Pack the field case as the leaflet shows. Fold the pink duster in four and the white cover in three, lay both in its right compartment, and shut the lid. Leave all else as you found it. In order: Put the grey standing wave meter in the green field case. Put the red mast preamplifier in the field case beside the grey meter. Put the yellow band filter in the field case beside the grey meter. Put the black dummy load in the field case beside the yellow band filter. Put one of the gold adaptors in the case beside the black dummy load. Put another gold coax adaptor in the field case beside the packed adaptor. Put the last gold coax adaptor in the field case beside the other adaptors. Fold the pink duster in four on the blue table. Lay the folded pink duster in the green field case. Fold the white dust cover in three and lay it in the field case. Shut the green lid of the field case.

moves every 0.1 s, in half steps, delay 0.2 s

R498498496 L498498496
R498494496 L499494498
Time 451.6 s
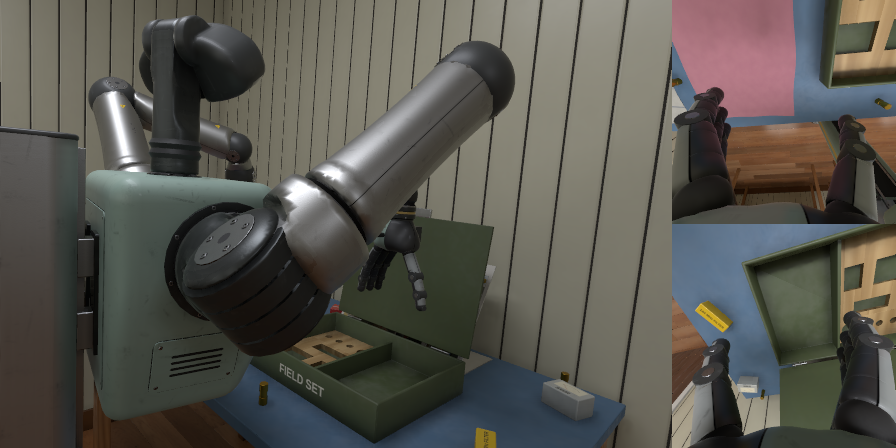C506 R532555462500600499443501582126t500425645i523574647m500574647r477574647e539468388 L438561529499600499557500418126t500576645i523426647m500426647r477426647e374465495

R499482498e499484503 L501482497e504484503
R501466497e499468503 L500466496e504466503
R500454496e499458503 L498452496e503456501
R498448496e496458502 L498448496e502456499
R498450496e496458502 L499448498e504456498
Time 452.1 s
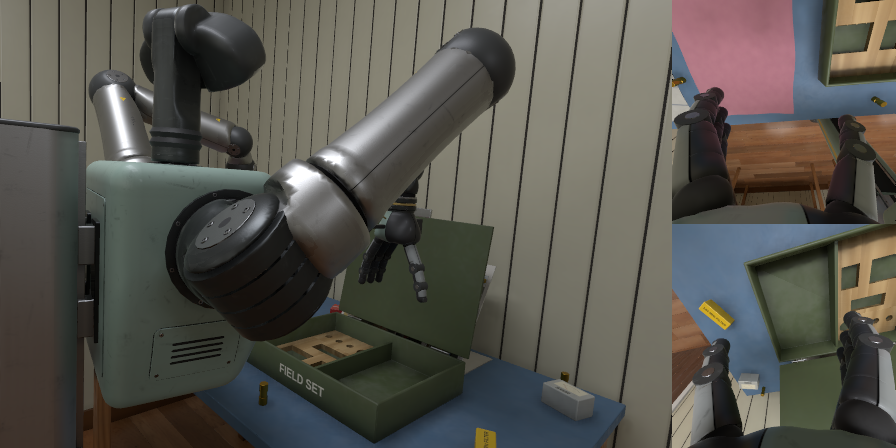C506 R532548462500600499443501582126t500425645i523574647m500574647r477574647e539462388 L438555529499600499557500418126t500576645i523426647m500426647r477426647e374459495

R498456496e499460503 L499456498e504458503
R501458497e499460503 L501458497e504458505
R501458497e499460503 L500458496e504460503
R498462496e499462503 L498460496e502462504
R498460496e500462504 L498458496e502460504
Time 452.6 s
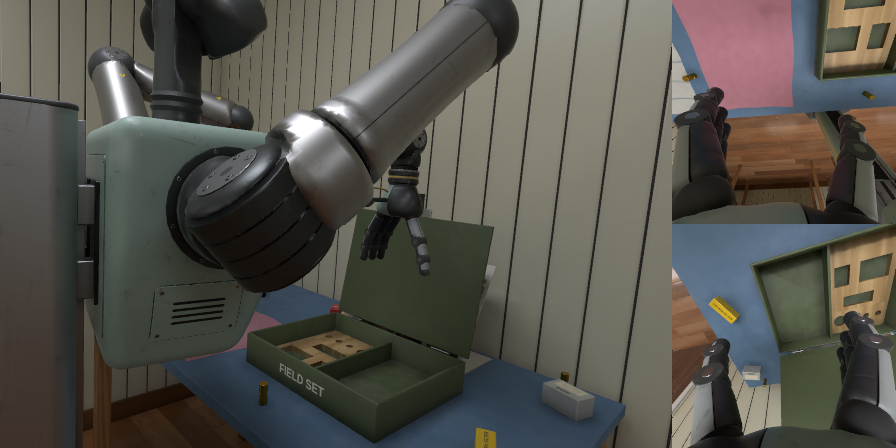C506 R532536462500600499443501582126t500425645i523574647m500574647r477574647e539450387 L438542529499600499557500418126t500576645i523426647m500426647r477426647e374448494

R498464496e503462505 L501464497e503460507
R498478496e504472505 L501478497e504470509
R501494497 Le503490507
hold
L498496496
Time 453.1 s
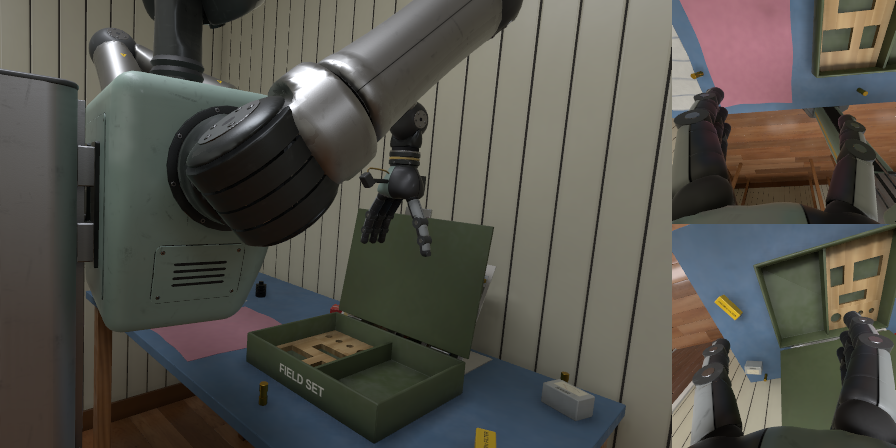C506 R532529462500600499443501582126t500425645i523574647m500574647r477574647e539442388 L438536529499600499557500418126t500576645i523426647m500426647r477426647e374440496

L498494496
hold
B503501502
B512505510
B524511521
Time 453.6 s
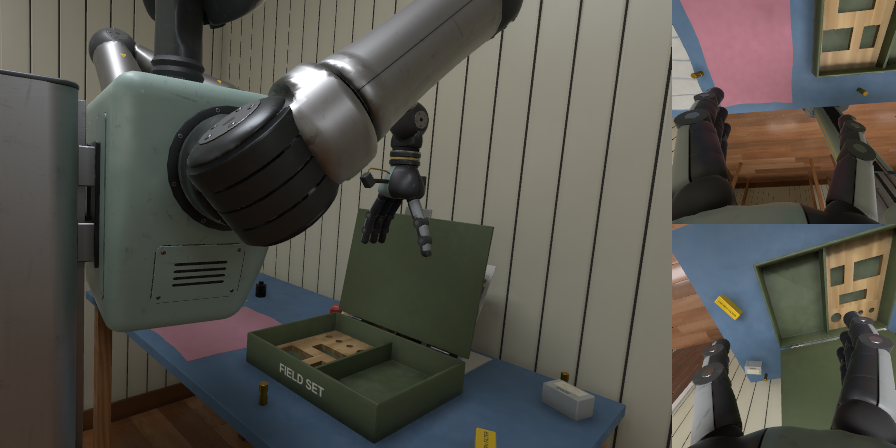C506 R532529462500600499442501582126t500425645i523574647m500574647r477574647e540442388 L438535529499600499557500418126t500576645i523426647m500426647r477426647e374440495

R503502505 B536517530
B543521536
B545522537
B541520535
B532515528
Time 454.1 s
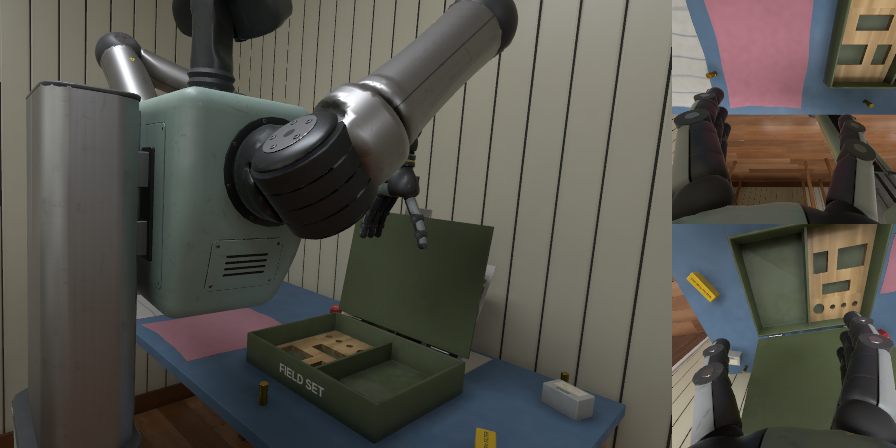C506 R534530492500600499434501575126t500425645i523574647m500574647r477574647e549443419 L433536548499600499566500425126t500576645i523426647m500426647r477426647e373440507

B520510518
hold
hold
hold
hold
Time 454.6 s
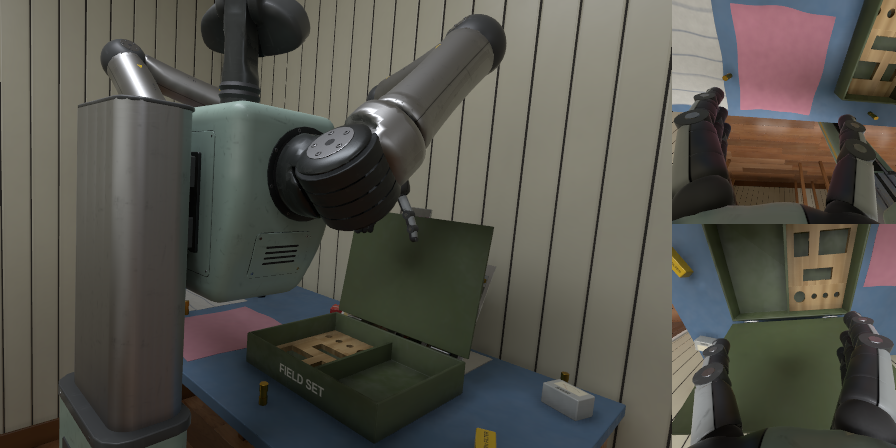C506 R532529506500600499430501571126t500425645i523574647m500574647r477574647e552442433 L428535555500600499570500429126t500576645i523426647m500426647r477426647e370440511

hold
hold
hold
hold
hold
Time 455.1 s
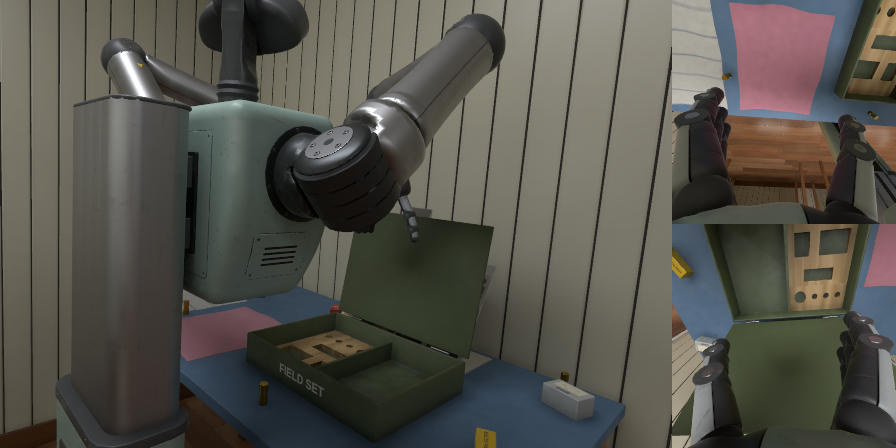C506 R533530507500600499430501571126t500425645i523574647m500574647r477574647e552443434 L429536556499600499570500429126t500576645i523426647m500426647r477426647e371440512

hold
R519508486500494500500t500502500i500498500m500498500r500498500
R540516474502486499500t500506500i500494500m500494500r500494500
R563522459504478499500t500509500i500491500m500491500r500491500
R576528445504472499500t500510500i500490500m500490500r500490500
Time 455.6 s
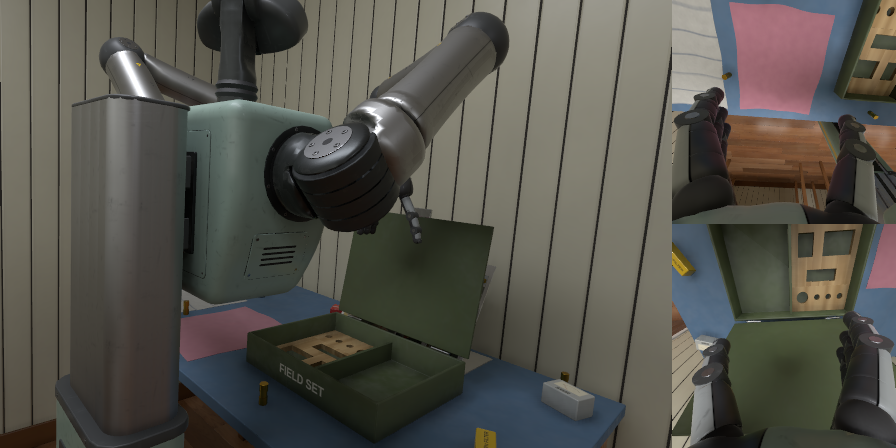C506 R537531503500600500426501567126t500427645i523571647m500571647r477571647e555443430 L428536556500600499570500429126t500576645i523426647m500426647r477426647e371440512

R584532438504470499500t500510500i500490500m500490500r500490500e545508439
R592534436503468497500t500508500i500490500m500490500r500490500
R593534438503468497500t500506499i500489499m500489499r500489499
R595536438503466497500t500506499i500489499m500489499r500489499
R595536438503466497500t500506499i500490500m500490500r500490500
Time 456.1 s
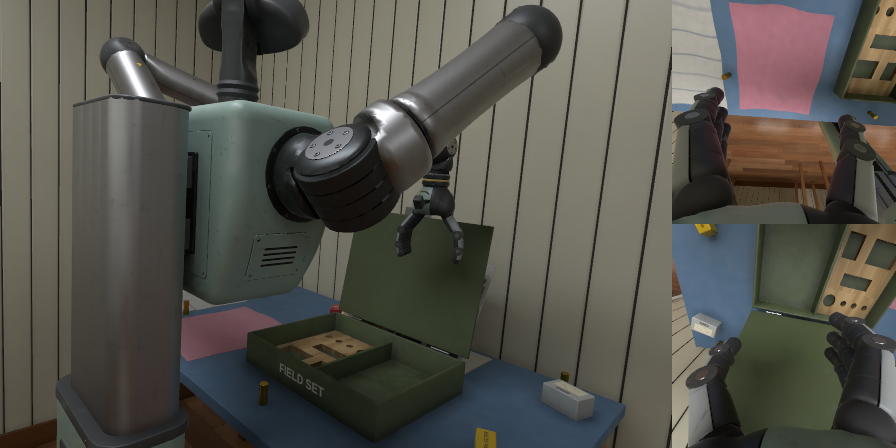C506 R560540488501600503410500544097t500440646i523555647m500555647r477555647e568446413 L429535555500600499570500429126t500576645i523426647m500426647r477426647e371440512

R593536440504468499500t500508499i500496500m500496500r500496500e543538438
R596544450506466498500t500509500i500497500m500497500r500497500e547556447
R597552462505466496500t500500501i500497500m500497500r500497500e543562463
R596558481503466497500t500511501i500491500m500491500r500491500e535564486
R596564495504466499500t500501500i500499500m500499500r500499500e532568503
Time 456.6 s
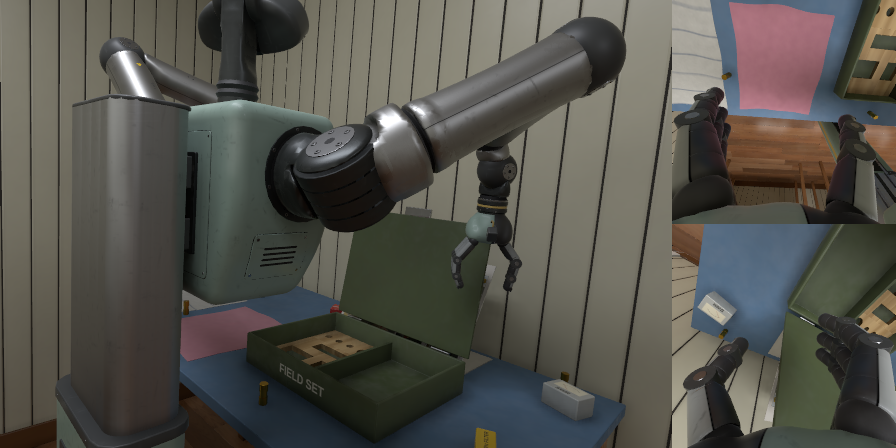C506 R586552475501600508401500513079t500449645i523546646m500546646r477546646e580458397 L429535555500600499570500429126t500576645i523426647m500426647r477426647e371440512

R594566502504466499500t500504499e525564516
R595566504504466499500e519562524
R594568502504466499500i500502500m500502500r500502500e516564533
R594566502506468498500e512564540
R591566505506468498500e505562553
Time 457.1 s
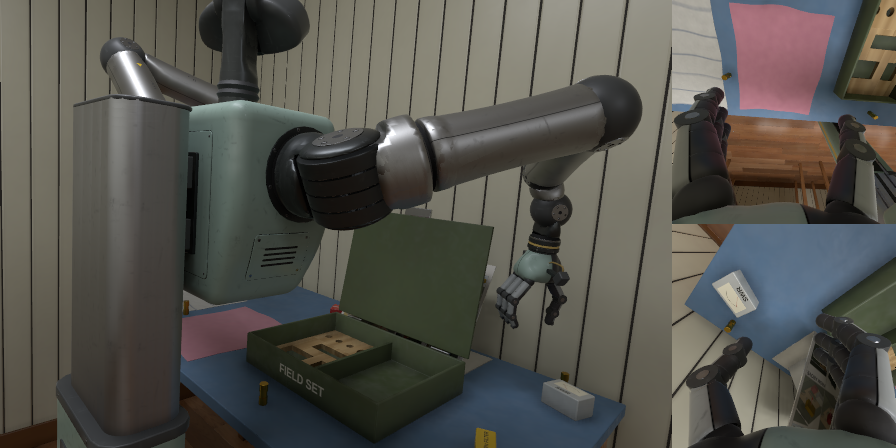C506 R612571475497599510402499481073t500453645i523544646m500544646r477544646e587475402 L429535555500600499570500429126t500576645i523426647m500426647r477426647e371440512

R587568506506468498500e498566565
R570570505504472499500e494568566
R547570503503480497500e489570555
R524558504e492560538
R509544502
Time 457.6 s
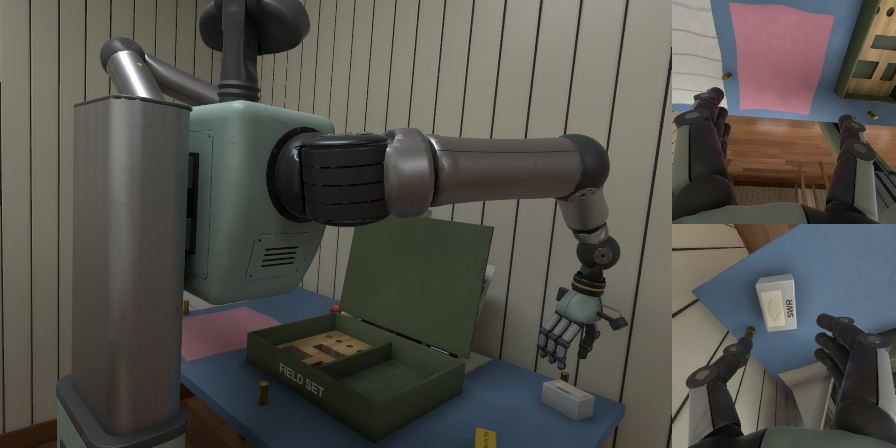C506 R633590476493599512410499456074t500453645i523544646m500544646r477544646e586493416 L429535556499600499570500429126t500576645i523426647m500426647r477426647e371440511

R502524499
hold
hold
hold
hold
hold
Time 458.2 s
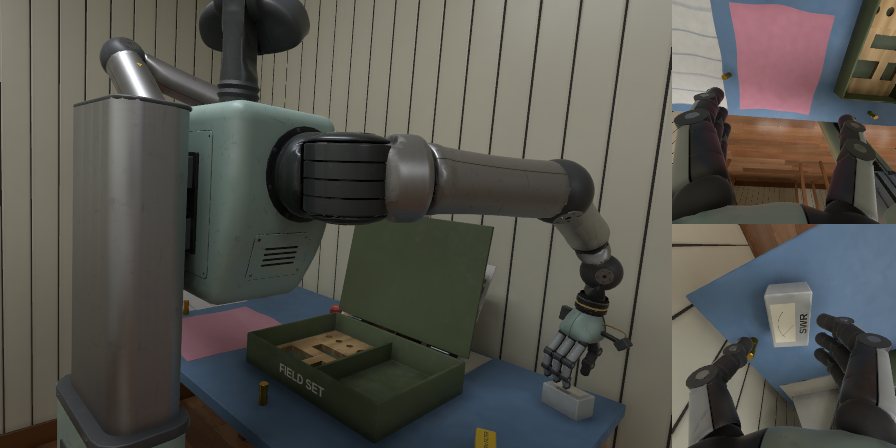C506 R634596477494599513410500456074t500453645i523544646m500544646r477544646e585498419 L429535555499600499570500429126t500576645i523426647m500426647r477426647e371440512

hold
R496498495
hold
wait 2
R491512490
R485524484
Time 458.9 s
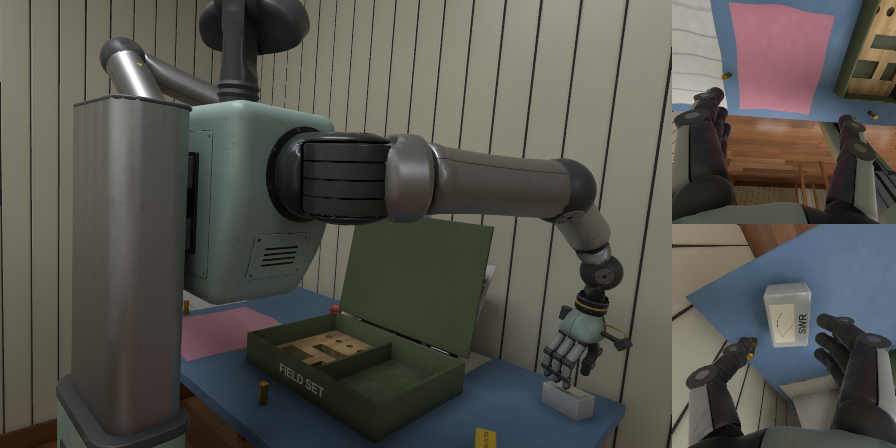C506 R634596477494599513410500456074t500453645i523544646m500544646r477544646e586498418 L429535555499600499570500429126t500576645i523426647m500426647r477426647e371440512

R487532485
R494534493
R498534499
R498528499
R499516498
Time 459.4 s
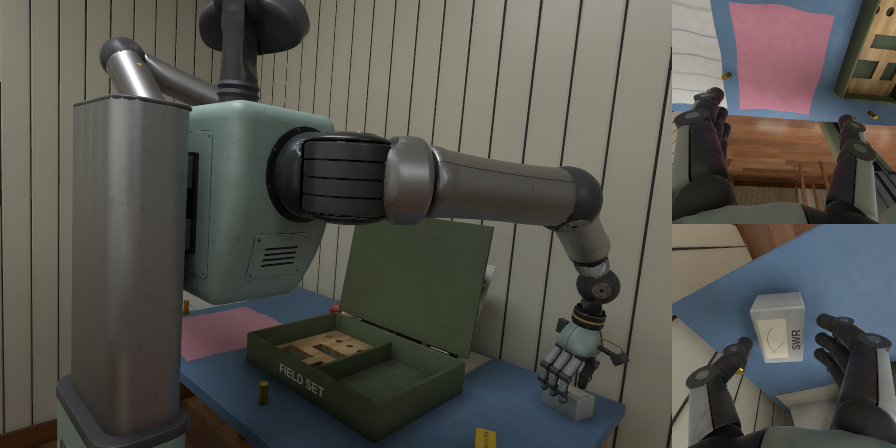C506 R632605474494599512410500456074t500453645i523544646m500544646r477544646e586502416 L429535555499600499570500429126t500576645i523426647m500426647r477426647e371440512

hold
hold
hold
hold
hold
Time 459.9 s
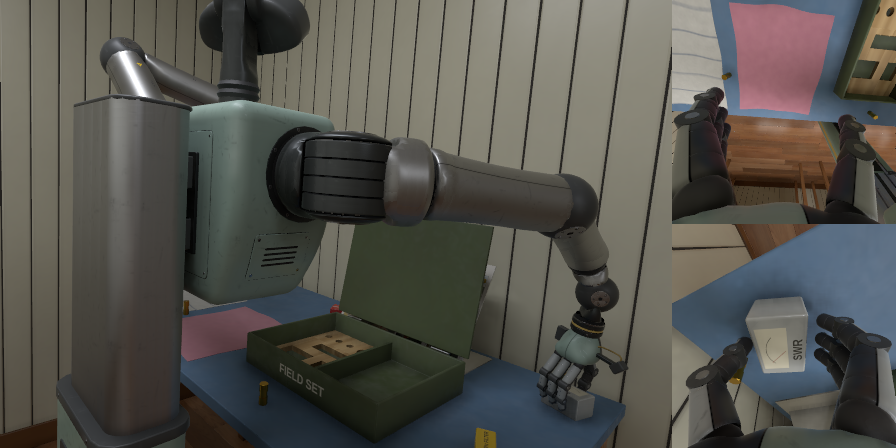C506 R632607474494599513410500456074t500453645i523544646m500544646r477544646e586504416 L429535555499600499570500429126t500576645i523426647m500426647r477426647e371440512

R498498501500502500500t500504500i500496500m500496500r500496500
R499498502t500507500i500493500m500493500r500493500
Rt500510500i500490500m500490500r500490500
Rt500507500i500494500m500494500r500494500
R499498498t500509499i500496500m500496500r500496500
Rt500520496i500490499m500490499r500490499
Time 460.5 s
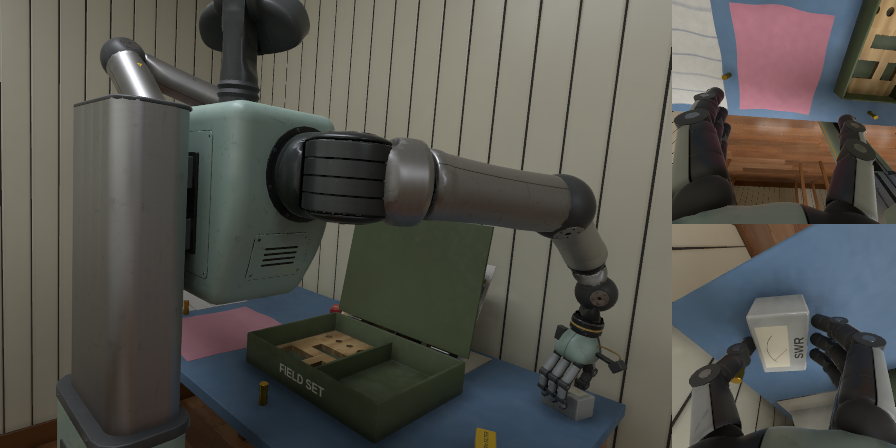C506 R632607475494599513410500457058t500461645i523536646m500536646r477536646e586504417 L429535555499600499570500429126t500576645i523426647m500426647r477426647e371440512

Rt500530491i500484497m500484497r500484497
Rt500530490i500483497m500483497r500483497
Rt500531490i500482496m500481496r500481496
Rt500528491i500483496m500483496r500483496
Rt500526492i500484497m500484497r500484497
R498494499t500525493i500485497m500485497r500485497
R498476499t500524494i500486498m500486498r500486498
R499450498t500523494
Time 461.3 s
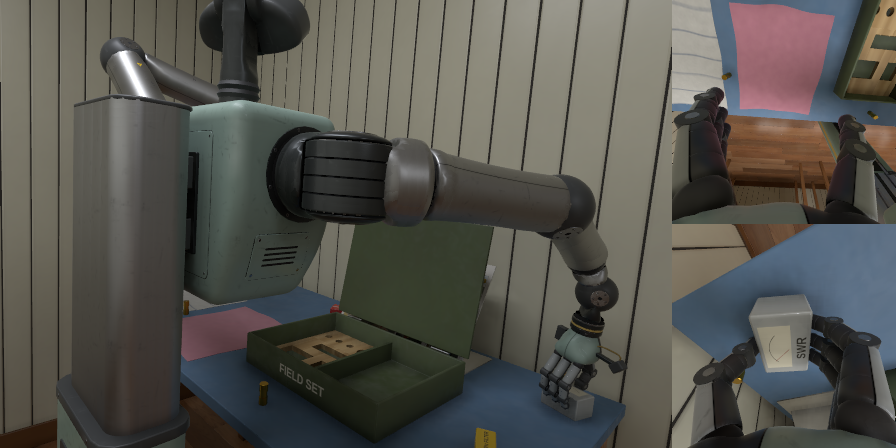C506 R632607475494599512410500457050t500466644i523533646m500534646r477534646e586504417 L429535555499600499570500429126t500576645i523426647m500426647r477426647e371440512

R499428496i500487497
R493414496t500522494i500487497m500487497r500487497
R475416493t500521495i500488498
R452426487501498502500m500488498r500488498
R424450480501494502500
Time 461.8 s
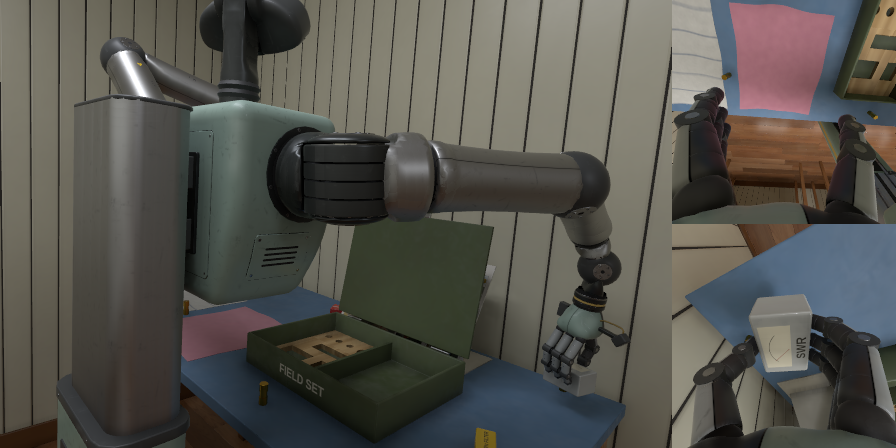C506 R630589475494599513410501457050t500465644i523533647m500533647r477533647e588493411 L429535555499600499570500429126t500576645i523426647m500426647r477426647e371440511

R402468476498494501500t500521495i500489498
R390476473498494501500m500489498e505480436
R387476474501492502500e502482441
R385478475501492502500e500488450
R386480480501494502500e499492467
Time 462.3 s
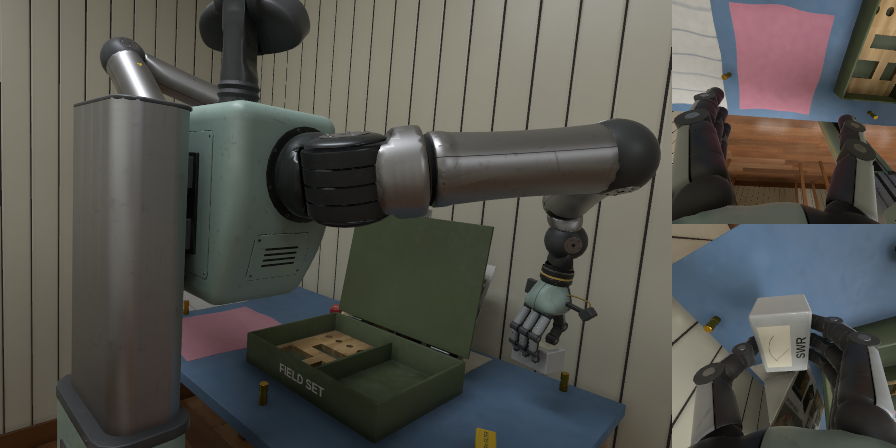C506 R605580469494599512412501452051t500465644i523533647m500533647r477533647e590485391 L429535555499600499570500429126t500576645i523426647m500426647r477426647e371440512

R388484493499494502500
R388490507499492502500
R391498525501492502500
R390504538500494500500
R394506543498494501500e494494574
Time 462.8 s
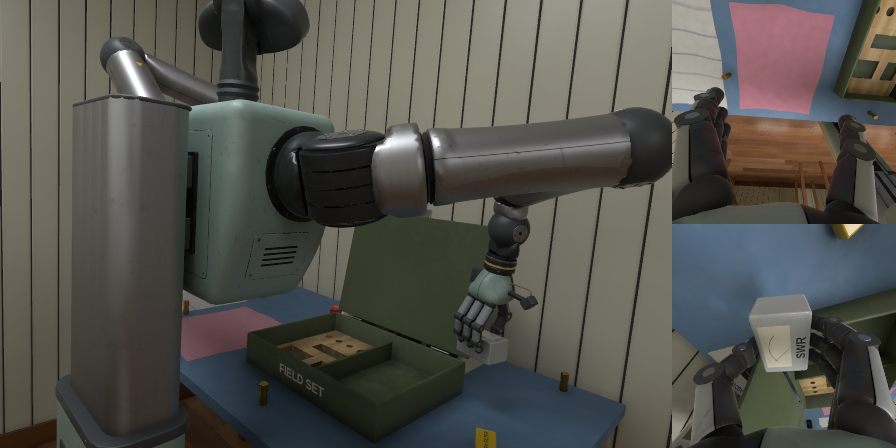C506 R574577469493599512416500446051t500465644i523533647m500533647r477533647e590484390 L429535555499600499570500429126t500576645i523426647m500426647r477426647e371440512

R394504545499492502500
R396504544501492502500
R396506544500494500500
R396506544500494500500
R396506544502494499500e466502593
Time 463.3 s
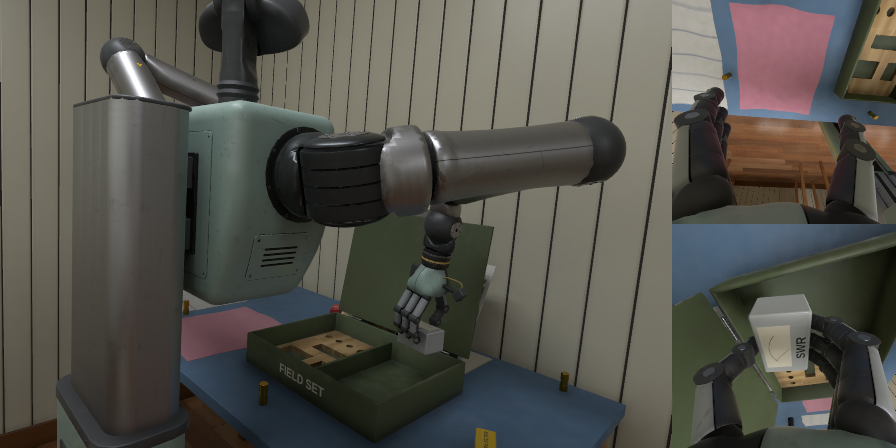C506 R546579481492599511419500441051t500465644i523533647m500533647r477533647e586484412 L429535556499600499570500429126t500576645i523426647m500426647r477426647e371440512

R396506544501494502500e458502593
R396504544501492502500e450504593
R396504544502492499500
R398506542502494499500t500520496r500489498
R398506542500494500500
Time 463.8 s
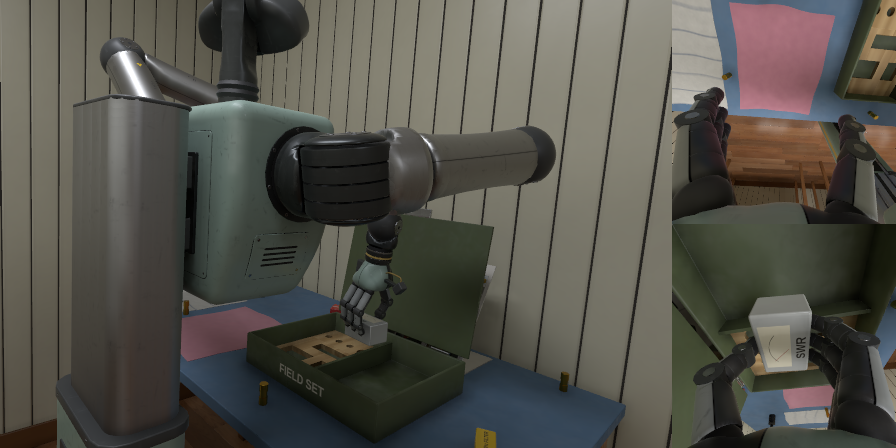C506 R517581494491599511423500436051t500465644i523533647m500533647r477533647e573485438 L429535556499600499570500429126t500576645i523426647m500426647r477426647e371440512

R398504544500494500500
R398506542501494502500
R403508540502494501500t500519495
R420514533502494499500i500490498e427512552
R438526524t500519496m500490498e439516540
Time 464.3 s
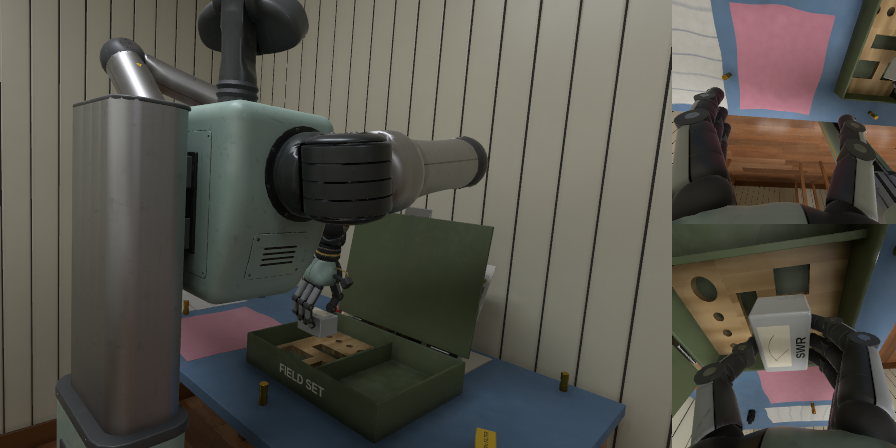C506 R489584506491599510427500432051t500465645i523533647m500533647r477533647e553489459 L429536556499600499570500429126t500576645i523426647m500426647r477426647e371440512

R466542512501498502500e467524522
R488550503
R500544500
R501534498502500499500
R501516496
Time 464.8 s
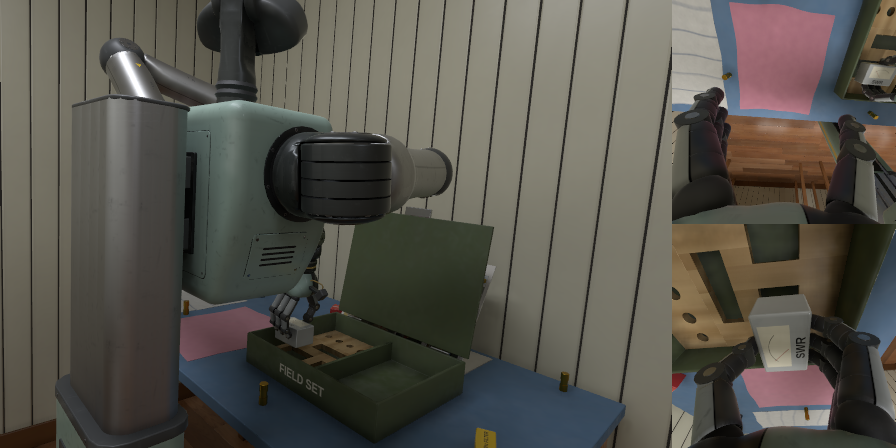C506 R480595510490599510428499430051t500465645i523533647m500533647r477533647e544496465 L429535556499600499570500429126t500576645i523426647m500426647r477426647e371440512

R499502496
hold
hold
hold
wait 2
R501496498
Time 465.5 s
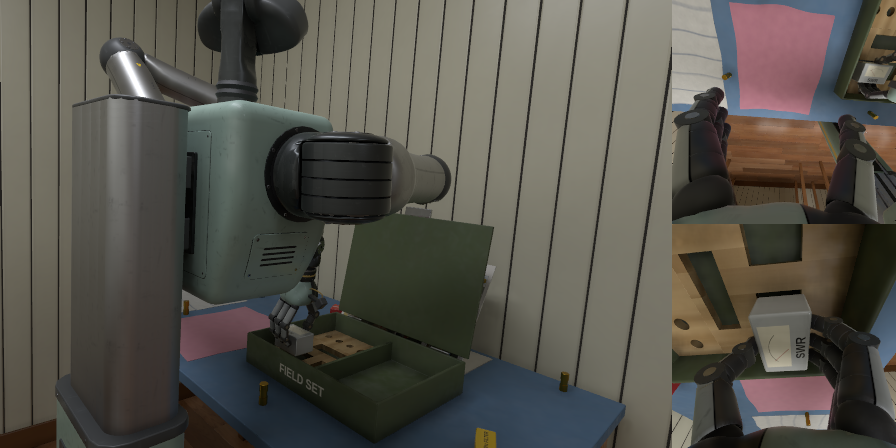C506 R480597510490599510428500430051t500465645i523533647m500533647r477533647e544497465 L429536556499600499570500429126t500576645i523426647m500426647r477426647e371440512

hold
hold
R501498496
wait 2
R502500499
R502504501
R500508500502500499500
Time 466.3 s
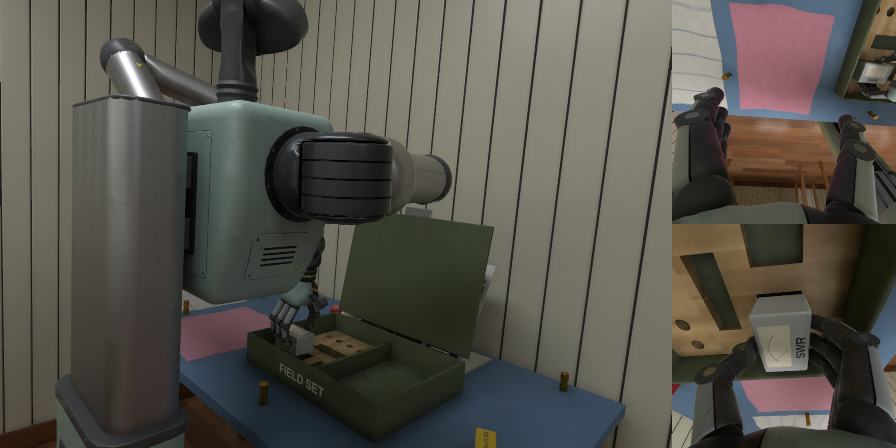C506 R480597510490599510428500430051t500465645i523533647m500533647r477533647e544497465 L429535556499600499570500429126t500576645i523426647m500426647r477426647e371440512

R499508496
R501504496
hold
R499498498
hold
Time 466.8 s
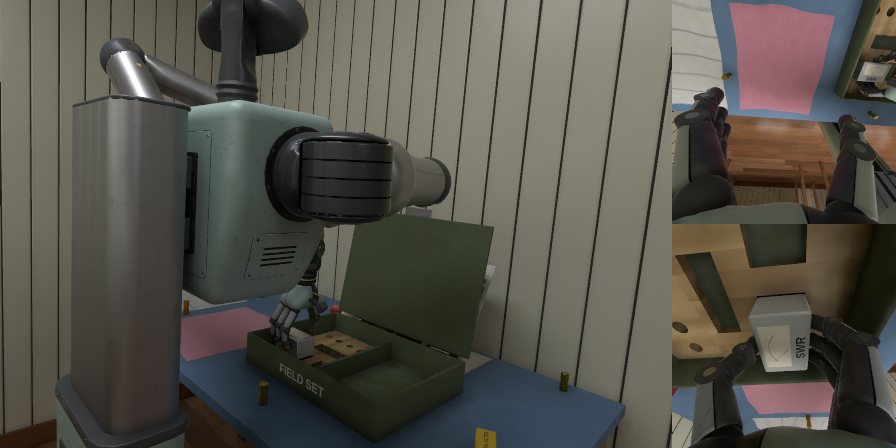C506 R481600511491599511428501430051t500465645i523533647m500533647r477533647e544498465 L429536556499600499570500429126t500576645i523426647m500426647r477426647e371440512

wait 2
R499498498
R498502499
R498504499
R499506498
R499508498
